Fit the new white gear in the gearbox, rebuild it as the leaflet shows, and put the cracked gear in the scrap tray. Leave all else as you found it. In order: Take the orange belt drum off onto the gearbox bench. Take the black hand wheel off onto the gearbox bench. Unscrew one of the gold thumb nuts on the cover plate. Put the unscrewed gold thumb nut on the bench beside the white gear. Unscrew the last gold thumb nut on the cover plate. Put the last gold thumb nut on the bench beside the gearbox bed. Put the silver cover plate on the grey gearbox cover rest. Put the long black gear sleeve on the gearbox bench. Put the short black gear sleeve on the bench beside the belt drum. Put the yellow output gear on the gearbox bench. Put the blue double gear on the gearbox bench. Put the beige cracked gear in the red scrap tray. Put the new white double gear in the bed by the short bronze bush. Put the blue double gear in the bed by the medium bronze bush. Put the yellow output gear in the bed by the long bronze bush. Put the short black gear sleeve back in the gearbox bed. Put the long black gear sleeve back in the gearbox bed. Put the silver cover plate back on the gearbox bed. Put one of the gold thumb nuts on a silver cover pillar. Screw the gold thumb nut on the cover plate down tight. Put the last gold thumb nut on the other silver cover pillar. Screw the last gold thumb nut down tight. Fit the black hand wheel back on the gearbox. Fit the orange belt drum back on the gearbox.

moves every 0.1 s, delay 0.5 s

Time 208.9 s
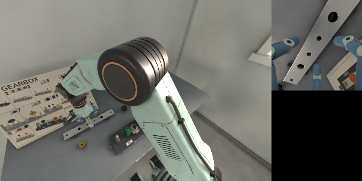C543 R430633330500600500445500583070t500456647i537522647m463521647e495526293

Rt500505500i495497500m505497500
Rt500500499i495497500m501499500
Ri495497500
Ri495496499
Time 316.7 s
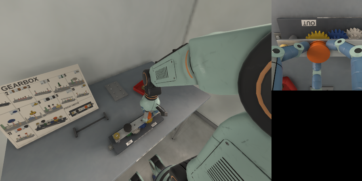C543 R513621330499600499400499492036t500475645i525514646m478513645e532507263

Rt500501500i497498499m503497499
Rt500510498i486492496m513492496
R500499499t500519494i477487491m522487491
R499494498501500499500t500499500i503502501m495503501
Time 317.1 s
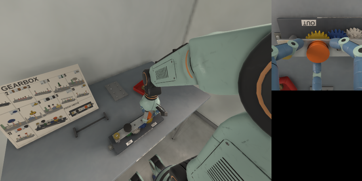C543 R513621330499600499400499492054t500464646i531518646m471518646e532507263

R499490498t500491502i510506503m488507503
R499489499t500489503i511507503m487509503
R500490500t500509502i493496502m507496502
R500494500t500511501i491495501m510495501
R500497500t500513500i489494500m511493500
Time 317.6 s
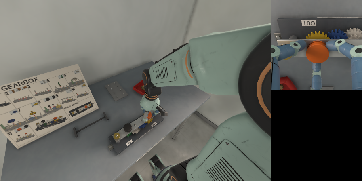C543 R513621330499600499400499492033t500473644i521512643m480511644e532507263

Rt500508499i493496499m507496499
R500499501t500518492i479488488m521487488
Rt500504500i496498500m504498500
Rt500501502i499500502m501500502
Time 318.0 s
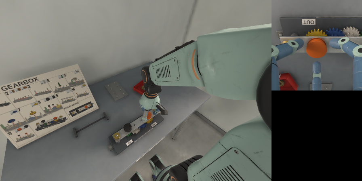C543 R513617330500600500400500492051t500467647i529517647m470517647e533507259

Rt500500501i499500501m501500501
Rt500522487i474485481m526485480
Rt500499501i501500501m499501501
R500502500t500493504
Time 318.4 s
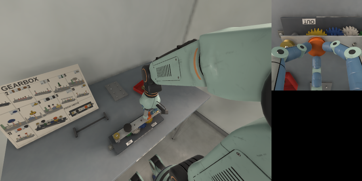C543 R513616330500600500400500492016t500484645i514508645m486508645e533507259

R500503500
R500504500m496502502
R500505500
R500507500i501501501
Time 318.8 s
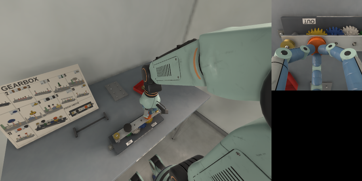C543 R513616330500600500400500492000t500492643i506503642m494503642e533507259

R500509500
R500510500i502501501
Rt500498501i502502501m498500501
R500508500t500495501i505504501m495502501
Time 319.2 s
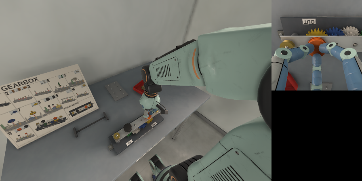C543 R513616330500600500400500492011t500486646i512507646m488507646e533507259

R500504500t500494502i506504502m494503502
R500501500t500490502i509506502m490505502
R500498500t500489502i510506502m489505502
R500497500t500490502i509505502m491504502
Rt500499500i503502501m497502501
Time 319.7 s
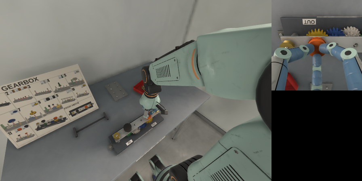C543 R513617330501600500400501492011t500486646i512507645m488507646e533507260

Rt500504500i498499500m502499500
Rt500504499i496497499m504498499
Rt500503499
R500496499t500489499i508504499m492505499
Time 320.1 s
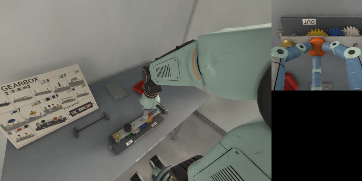C543 R513616330501600500400500492027t500478647i519511647m481511647e533507259

R500490499t500477500i519511500m481512500
R500482500t500476500i521512500m479512500
R500474500
R499468500
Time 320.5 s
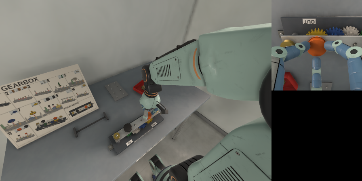C543 R513616330500600500400500492030t500478647i520512647m480511647e533507259

R499467500i503502500m497502500
R500467500
R500469500
R500474500
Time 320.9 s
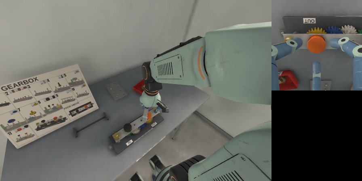C543 R513612330500600500400500492064t500458647i534520647m465520647e534507257

R500482500
R500489500
R500495500
hold
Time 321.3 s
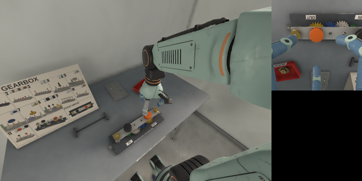C543 R513597330500600500400500492079t500452647i541524647m459524647e536507250

hold
hold
hold
hold
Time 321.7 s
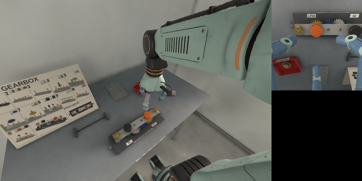C543 R513589330500600500400500492079t500452647i541524647m458524647e536507248

hold
hold
hold
hold
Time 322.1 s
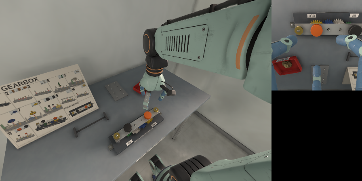C543 R513588330500600500400500492079t500452647i541524647m458524647e536507248

hold
hold
hold
hold
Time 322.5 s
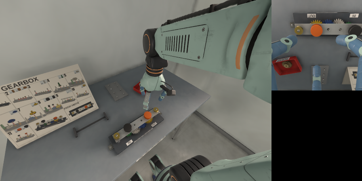C543 R513589330500600500400500492079t500452647i541524647m458524647e536507248

done
